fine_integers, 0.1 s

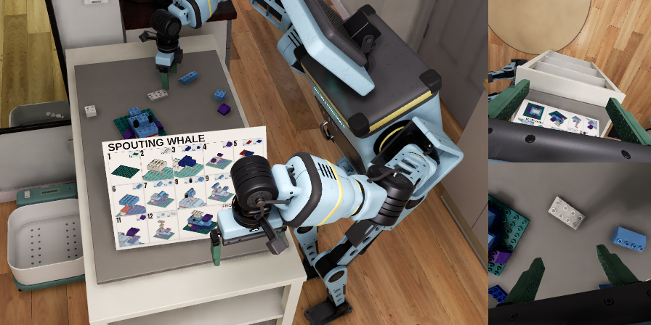R 468 -467 111, -1 0 -100, -57 -82 1, 76. L 583 395 380, 0 0 -100, 100 -10 0, 110. Base. Camera 872 918 1296, -30 -60 -74, -92 39 6
46787,-46716,11100,29937,-9427,-192,7560,58325,39522,38032,23262,21107,-26,11000,0,0,0

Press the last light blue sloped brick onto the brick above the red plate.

43298,-49860,10528,29106,-11766,-184,7560,58337,39553,37993,23264,21110,-21,11000,-2,-6,1
